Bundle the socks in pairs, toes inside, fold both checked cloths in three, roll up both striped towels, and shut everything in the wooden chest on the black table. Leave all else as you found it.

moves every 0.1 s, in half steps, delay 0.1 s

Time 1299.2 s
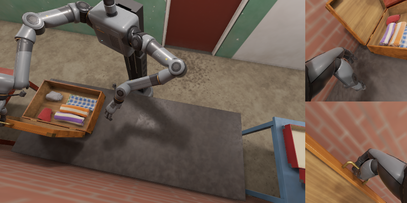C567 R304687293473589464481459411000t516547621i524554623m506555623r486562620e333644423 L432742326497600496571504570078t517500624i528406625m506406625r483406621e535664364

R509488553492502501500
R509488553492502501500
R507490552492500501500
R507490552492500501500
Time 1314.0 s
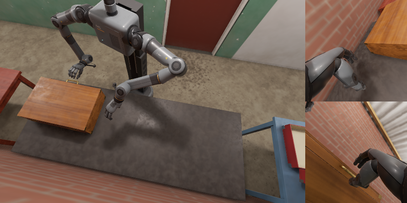C567 R334773416463545419491411455044t517517624i526577625m506577624r485578621e324697491 L432742327497600496571505570078t517500624i528406625m506406625r483406621e534664364

hold
R500496503t500497500i500503500m500503500r500503500
R498484509504502498500t500491500i501508500m500508500r499508500
R498472516508504496500t500486500i501514500m500514500r499513500
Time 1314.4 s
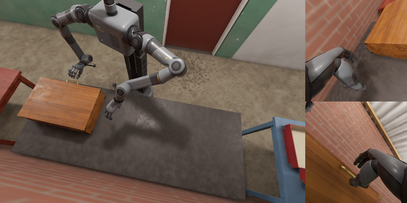C567 R334772417463546419490412454050t517514624i527580625m506580625r484580621e323695492 L432742327497600496571505570078t517500624i528406625m506406625r483406621e534664364

R498464519510504497500t500487500i501512500m500512500r499512500
R499464520510504497500i501508500m500508500
R499464520510504497500
R498464519510502497500
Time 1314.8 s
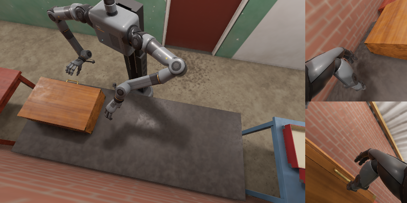C567 R333764421461553424486416448074t517501624i528592625m506592625r483592621e321685497 L432742327497600496571505570078t517500624i528406625m506406625r483406621e534664364

R497464520508502499500
R497466520508504499500
R497464520510504497500
R498466519508504496500
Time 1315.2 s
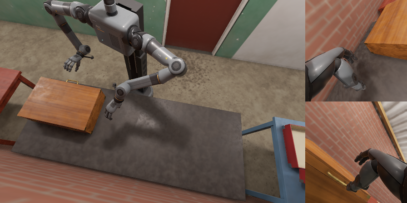C567 R332757426460559430484420442075t517501624i528592625m506592625r483592621e321674502 L432742327497600496571505570078t517500624i528406625m506406625r483406621e534664364

R500478510504502498500
hold
R500500500
hold
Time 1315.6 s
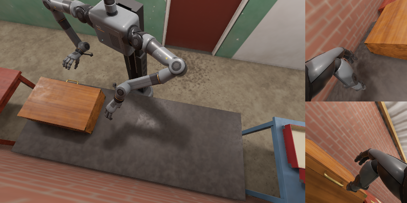C567 R332754427460560431482421441075t517501624i528592625m506592625r483592621e322670503 L432742327497600496571505570078t517500624i528406625m506406625r483406621e534664364

hold
hold
hold
hold
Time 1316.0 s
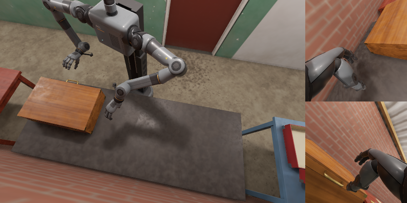C567 R332754427460560431483421441075t517501624i528592625m506592625r483592621e322670503 L432742327497600496571505570078t517500624i528406625m506406625r483406621e534664364

hold
hold
hold
hold
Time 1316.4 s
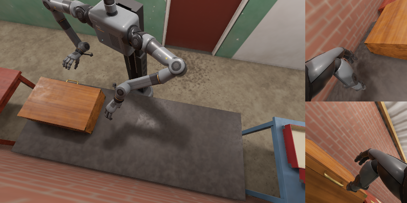C567 R332754427460560431483421441075t517501624i528592625m506592625r483592621e322670503 L432742327497600496571505570078t517500624i528406625m506406625r483406621e534664364

done
